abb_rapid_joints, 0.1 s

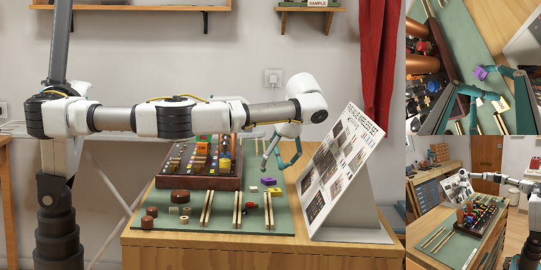R joints 102 21 -90 43 -56 96 -94, 682 -17 75, -26 48 -84, 40 -74 -54, 67, tips 0 54 154, 29 17 199, -28 17 200. Torso joints 237. Base. Camera 610 -1574 527, -8 97 -23, 100 9 1
MoveAbsJ [102.1,20.8,-90.5,43.1,-55.8,95.7,-93.6], vmax, fine, tool0;
g_MoveTo 67.2;
Set_thumb [0.0,53.5,153.9];
Set_index [28.9,16.8,199.2];
Set_middle [-28.5,16.6,199.7];
Set_torso [237.3];
Set_base [0.0,0.0,0.0];

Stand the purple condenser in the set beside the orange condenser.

MoveAbsJ [102.1,20.9,-90.4,43.5,-55.8,95.6,-93.4], vmax, fine, tool0;
g_MoveTo 67.8;
Set_thumb [0.0,53.2,154.0];
Set_index [29.0,17.0,199.1];
Set_middle [-29.3,16.0,199.7];
Set_base [0.1,-0.2,0.0];
